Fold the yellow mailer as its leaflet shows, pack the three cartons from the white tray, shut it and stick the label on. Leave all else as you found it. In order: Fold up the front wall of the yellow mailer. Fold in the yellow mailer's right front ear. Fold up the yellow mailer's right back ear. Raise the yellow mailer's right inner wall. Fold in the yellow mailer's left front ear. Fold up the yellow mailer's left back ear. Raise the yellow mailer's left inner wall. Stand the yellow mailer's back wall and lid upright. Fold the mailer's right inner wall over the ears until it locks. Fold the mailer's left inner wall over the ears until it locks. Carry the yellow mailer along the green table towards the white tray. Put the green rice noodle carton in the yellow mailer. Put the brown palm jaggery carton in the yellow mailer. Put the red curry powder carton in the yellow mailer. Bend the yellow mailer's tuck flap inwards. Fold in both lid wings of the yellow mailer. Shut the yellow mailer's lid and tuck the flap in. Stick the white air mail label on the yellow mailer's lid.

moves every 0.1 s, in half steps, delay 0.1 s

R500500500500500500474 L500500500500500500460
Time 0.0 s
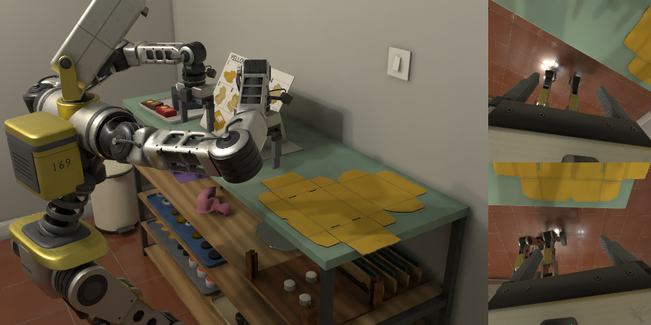C524 R505640559500600500570500429110e494606491 L461646637500600500570500429110e400600675

R494522496478504491500 L475500521500492500460
R482556491443512478500e532440567 L436502553500480500460
R468574502432510468500e545422614 L413502573500472500460
R459580517440502462500e547430653 L410502572500470500460
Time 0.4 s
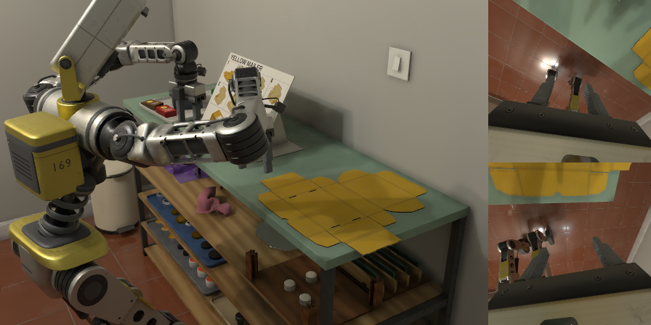C524 R502648558509596473565473429084e497600497 L452646645500600500577500436042e393600679

R454576538459498466500e540458672 L411500569500472500470
R443566567487498477500 L408500573498472501500
R439546596514504491500 L425502560499476503500
R443520614531512505500 L461502530501488502500
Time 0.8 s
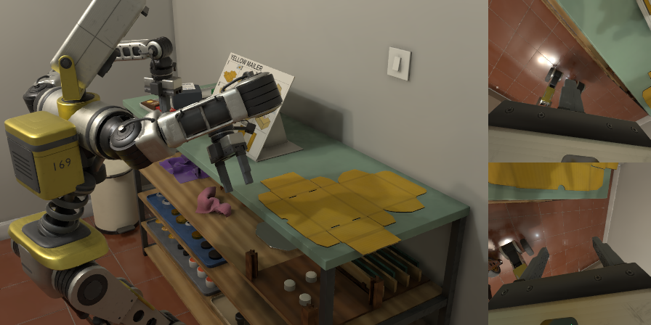C524 R491663569529583452556445439084e505590532 L433647661501600499589499454000e369603688

R457492623544520517500 L492500506
R475460623551526522500e496490500
R491430615552526526500e495486476
R506410601552524526500e499490461
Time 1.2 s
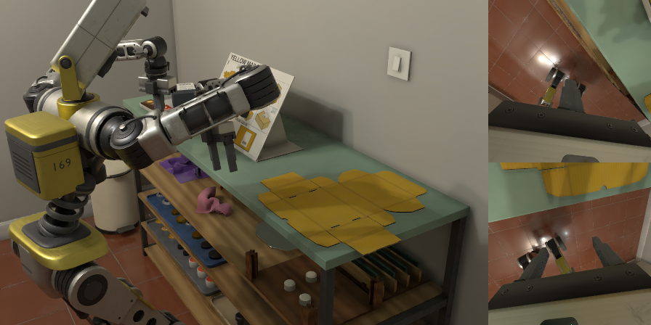C524 R483660595513596477549474417084e505589544 L430647663500600500590500457000e363604689

R513420574541518520500e501494464
R510458535520510510500
hold
R500498500503500501500
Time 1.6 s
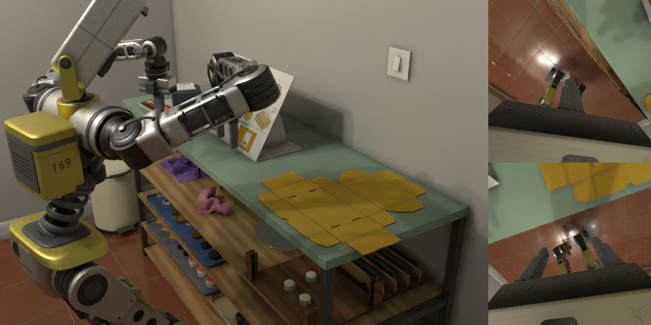C524 R484647607500600499541499409084e505587539 L430647662500600500590500457000e364604689

hold
hold
B500500499
B500500494
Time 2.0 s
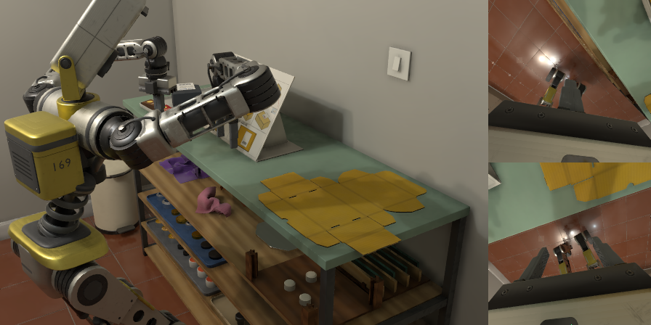C524 R484647607500600500542500409084e505588538 L430647662500600500590500457000e364604689

B500500487
B500500480
B500500473
R502500499 B500500465
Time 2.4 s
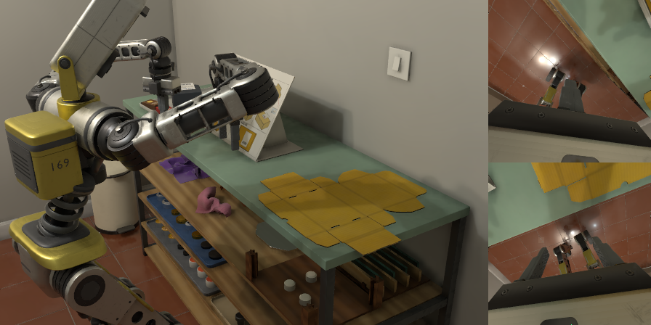C524 R486647603500600500537500407084e504588534 L434647660500600500588500453000e368604689

L501500497 B500500459
B500500453
B500500447
B500500442
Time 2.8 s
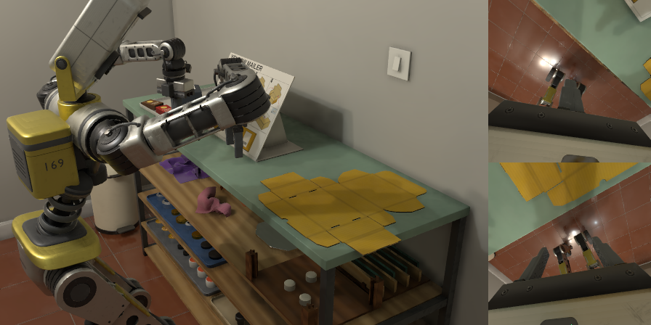C524 R490647589500600500525500403084e499588520 L446647653500600500581500441000e383604691

R499500498 B500500437
B500500432
B500500428
L502500499 B500500425
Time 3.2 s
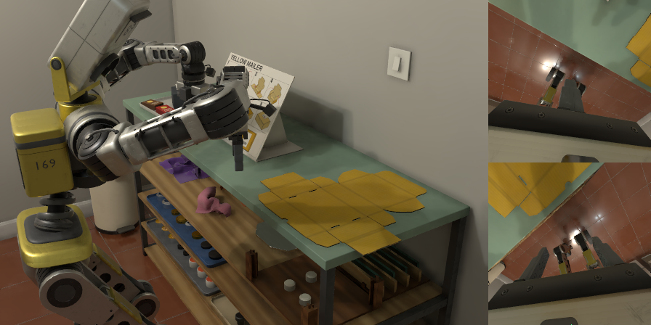C524 R492647569500600500505500400084e487588499 L462647640500600500568500427000e407604690

B500500422
B500500420
B500500419
B500500418
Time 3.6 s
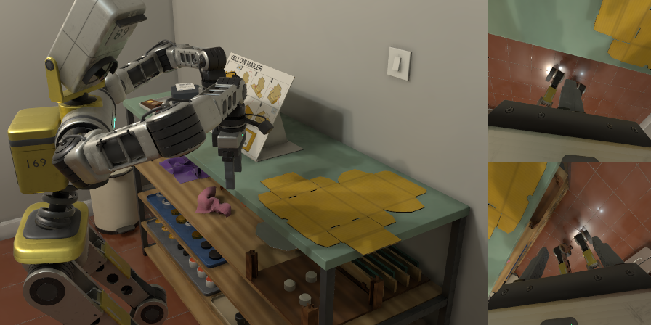C524 R490647547500600500484500401084e469588478 L476647623500600500551500414000e436604682

B500500417
B500500417
B500500418
B500500420
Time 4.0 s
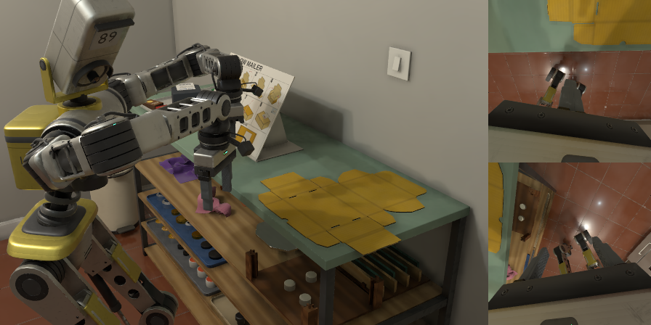C524 R480647519500600500457500410084e443588461 L488647596500600500525500403000e463604666

B500500423
B500500425
B500500428
B500500432
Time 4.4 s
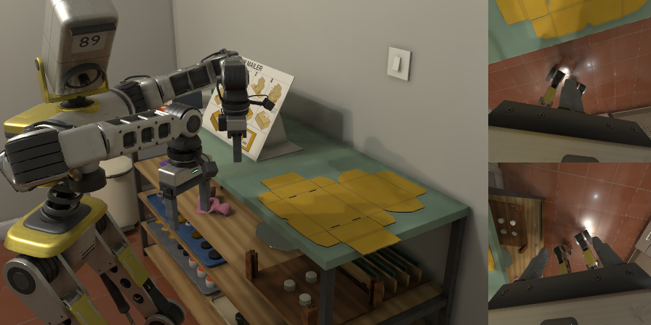C524 R467647499500600500437500422084e417588451 L492647572500600500501500400000e484604645

B500500437
B500500442
B500500448
L501500502 B500500454
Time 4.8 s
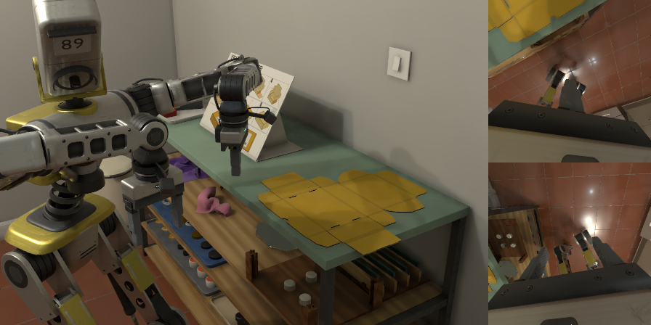C524 R452647485500600500423500436084e393588447 L491647552500600500482500402000e498604625

B500500460
B500500466
B500500473
R503500501 B500500480
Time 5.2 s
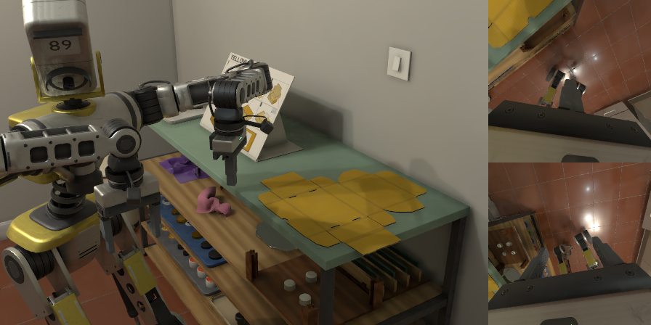C524 R442647478500600500416500445084e378588448 L489647540500600500471500404000e504604611

L501500502 B500500487
B500500494
B506500499
B517500500
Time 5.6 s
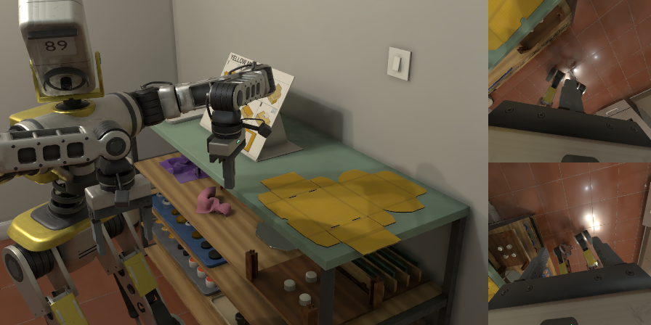C524 R440647477500600500415500448084e373588448 L488647537500600500468500405000e506604606

B531500500
B543500500
L502500499 B552500500
B558500500
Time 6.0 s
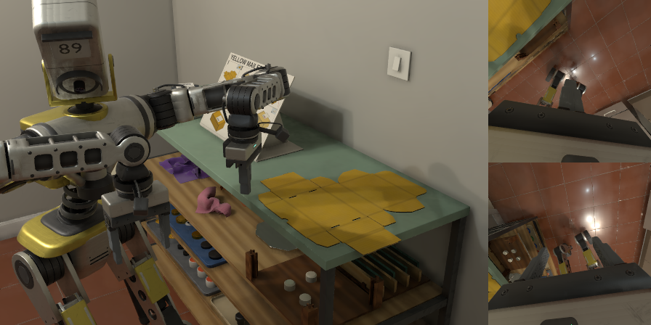C524 R451647468500600500415500448084e383588441 L500647528500600500468500405000e516604599

B561500500
B559500499
B554500499
L498500501 B546500500
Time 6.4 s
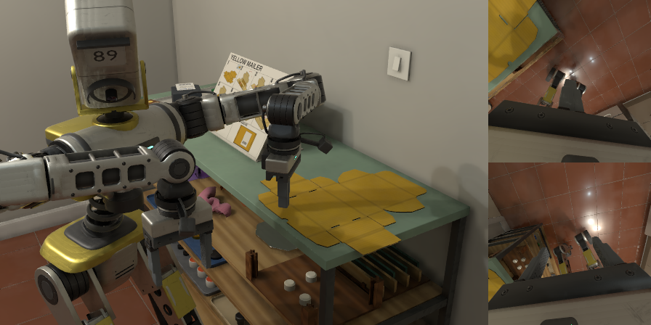C524 R472647451500600500415500448084e403588425 L520647512500600500468500405000e536604582

B535500500
B522500500
B509500501
B501500505
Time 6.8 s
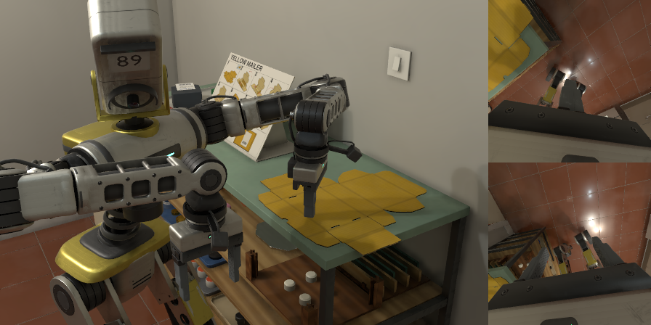C524 R483647442500600500415500448084e416588414 L531647503500600500468500405000e549604572

B499500512
B500500521
B502500530
R503500501 L501500502 B503500539
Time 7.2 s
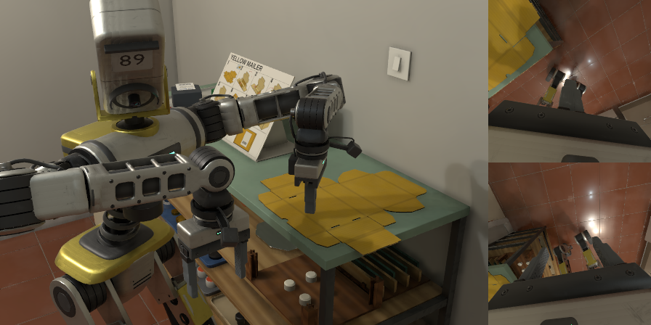C524 R486647445500600500417500444084e420588414 L532647508500600500472500404000e547604576

L501500502500498500500 B503500547
B503500554
B503500560
B504500565
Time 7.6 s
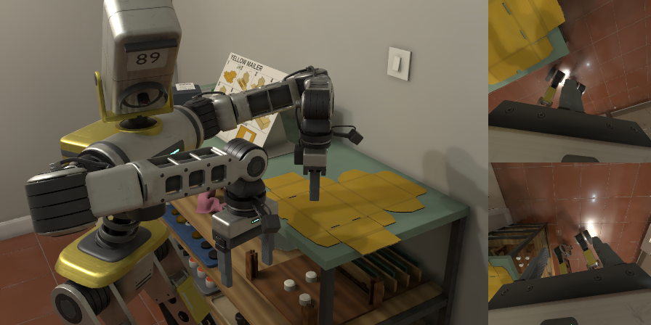C524 R500647454500600500427500432084e438588413 L536647523500600500488500401000e541604591

L501500502 B504500570
R501500502 B504500575
B504501578
B504501579
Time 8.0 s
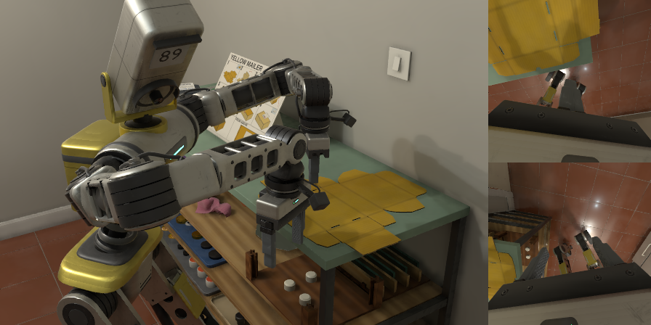C524 R518647470500600500443500418084e465588416 L537647545500600500510500400000e528604613

B504500580
B504500581
B504500580
B504500578
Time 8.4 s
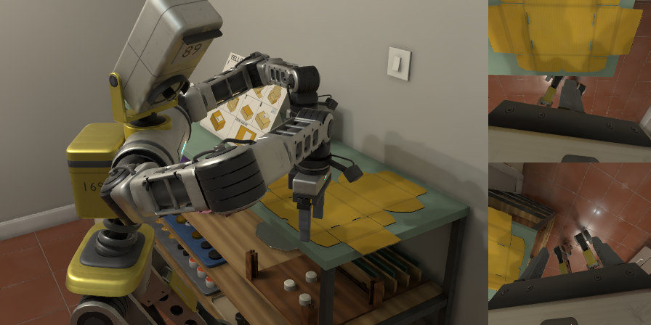C524 R530647489500600500462500407084e494588427 L533647567500600500531500405000e507604633

B504500575
B504501571
B504501566
B503500560
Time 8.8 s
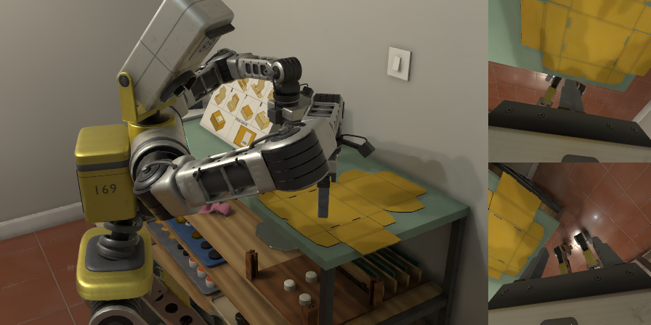C524 R540647515500600500487500401084e518588443 L523647591500600500554500416000e483604647

B503500553
R499500498 B503500546
B502500539
B501500531
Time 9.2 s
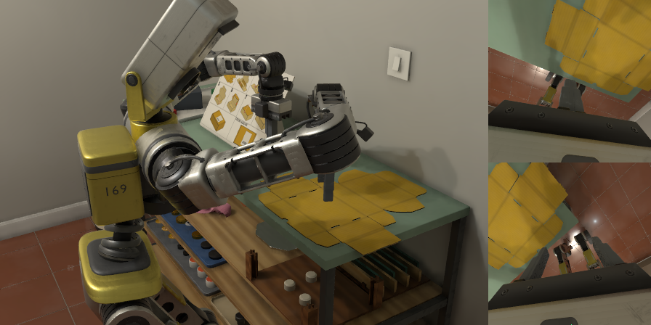C524 R543647532500600500503500400084e533588459 L514647604500600500567500425000e465604653

R501500497 L501500497 B501500523
R501500497 B501500514
hold
R499500498
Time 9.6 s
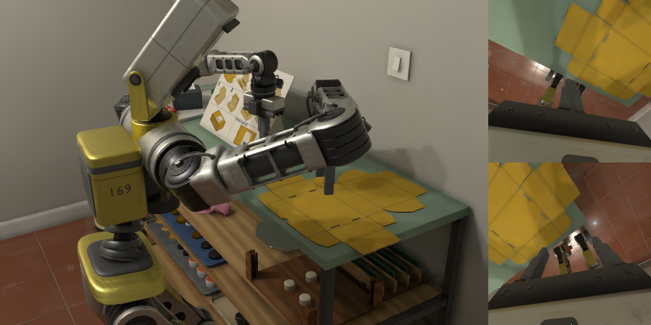C524 R543647538500600500509500400084e539588466 L510647608500600500571500430000e456604655

hold
hold
R499502503502502499486 L507504497496502497500
R487512515505516497500 L543526484484512485500
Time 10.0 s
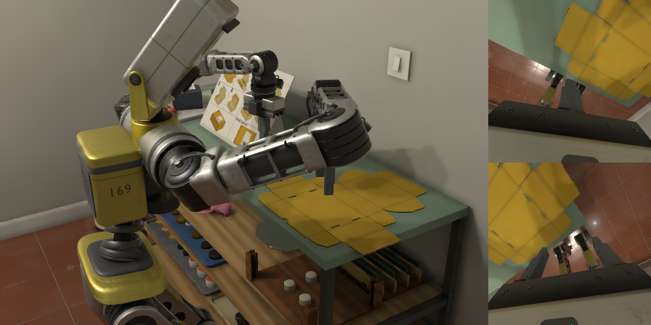C524 R543647538500600500509500400084e539588465 L510647608500600500571500430000e457604655

R477524526511530495500 L581548470468522471500
R473530533513534494500 L597558462461526465500
R472528533514536493500 L601560461460526464500
R471528532514536493500 L603560460461528461500
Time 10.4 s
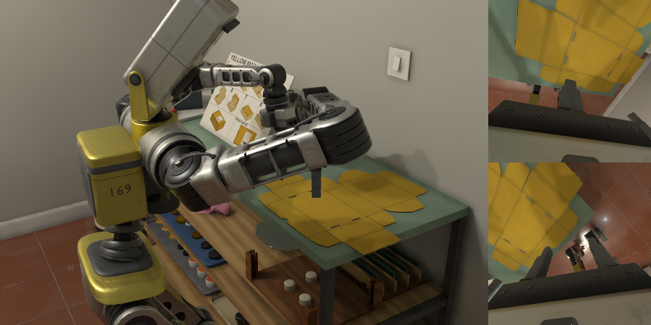C524 R538652543505600508487508401070e539588467 L527657601518595476556470423000e458613656

R471528532514536493500 L603560460461528461500
R472528529514536493500e499486531 L603558460460528462500
R472526529514536493500 L599562461463526464500
R472526529514536493500 L582576467477514475500
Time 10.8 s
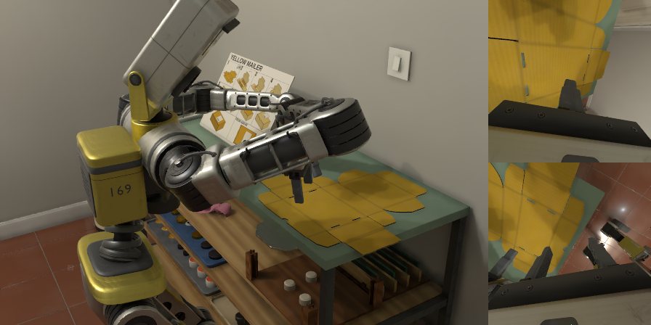C524 R533657549513598515465518408070e540586473 L547668594532579448531439427000e463629652

R469528528514536493500 L561586475491504491500
R468530526514536493500 L533566486
R472530525514536493500 L511542495
R475534521514536493500 L500526500
